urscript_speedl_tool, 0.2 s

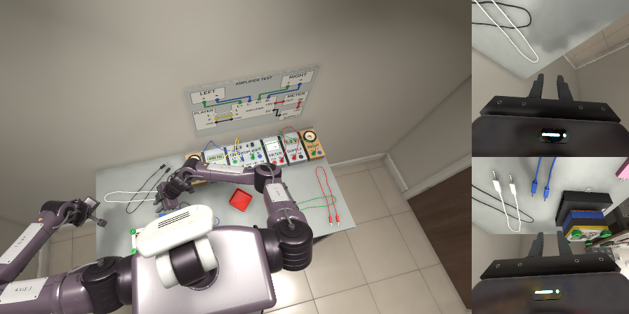R -332 1122 326, -59 76 -26, 41 1 -91, 27. L -604 1103 303, -27 92 28, -55 9 -83, 27. Base. Camera 2067, 0 89 45, 100 0 0

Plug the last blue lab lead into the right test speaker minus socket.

speedl(in_tool([-0.005, -0.014, 0.015, -0.01, 0.01, 0.01]), a=5) # right
rq_move(193) # right
speedl(in_tool([-0.014, 0.005, 0.020, 0.00, 0.02, 0.00]), a=5) # left
rq_move(193) # left
set_base([-0.001, -0.002, 0.00])
